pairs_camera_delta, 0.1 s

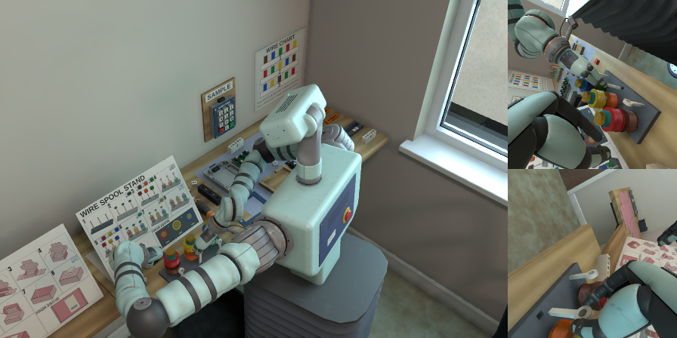R -177 272 1719, -27 51 81, -70 48 -53, 8, tips 13 24 104, 13 52 106, 6 38 53. L -308 287 1569, -27 51 82, -70 48 -53, 1, tips 12 -29 104, 13 -49 105, 5 -36 63. Base. Camera 1441, 0 -74 -67

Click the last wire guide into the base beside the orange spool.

R: position x=+1 y=+5 z=+5 rotation rx=-0.1 ry=-0.1 rz=+0.0 grip=-8 thumb thumb_x=+1 thumb_y=+11 thumb_z=-3 index index_x=+1 index_y=-11 index_z=-3 middle middle_x=+0 middle_y=+0 middle_z=+0 | L: position x=+0 y=+0 z=+0 grip=+1 thumb thumb_x=+0 thumb_y=-1 thumb_z=+0 index index_x=-1 index_y=+0 index_z=+0 middle middle_x=+0 middle_y=+0 middle_z=+0 | base forward=+0 left=+0 turn_left=+0.0
